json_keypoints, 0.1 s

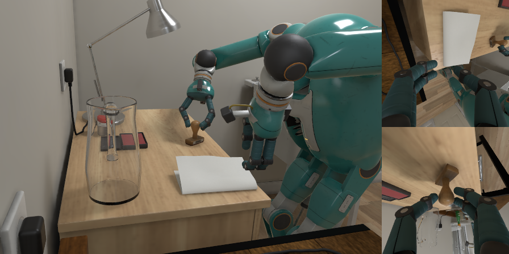R 482 5 65, 28 55 -79, -90 44 -1, 29, tips 0 -23 146, 12 24 147, -12 22 147. L 484 390 123, -6 -49 -87, -10 -86 49, 31, tips 0 24 146, 12 -23 146, -12 -24 147. Camera 779 946 372, -27 -91 -31, -96 27 5
{"right": {"points": [448.4, -60.7, 158.9, 504.1, -5.4, 64.9, 459.8, 16.3, 64.4], "thumb": [0.0, -23.1, 145.8], "index": [11.5, 24.0, 146.7], "middle": [-11.5, 22.5, 146.9]}, "left": {"points": [491.5, 449.3, 227.0, 481.8, 368.5, 135.1, 487.0, 412.3, 110.1], "thumb": [0.0, 24.4, 145.7], "index": [11.5, -23.3, 146.4], "middle": [-11.5, -23.5, 146.7]}}

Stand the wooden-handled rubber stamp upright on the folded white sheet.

{"right": {"points": [448.4, -60.7, 159.0, 499.5, -3.2, 64.8, 464.3, 14.1, 64.4], "thumb": [0.0, -17.1, 145.8], "index": [11.5, 19.0, 146.7], "middle": [-11.5, 16.5, 146.9]}, "left": {"points": [491.5, 449.3, 227.0, 481.8, 368.5, 135.2, 487.0, 412.4, 110.1], "thumb": [0.0, 24.5, 145.7], "index": [11.5, -23.3, 146.3], "middle": [-11.5, -23.1, 147.4]}}
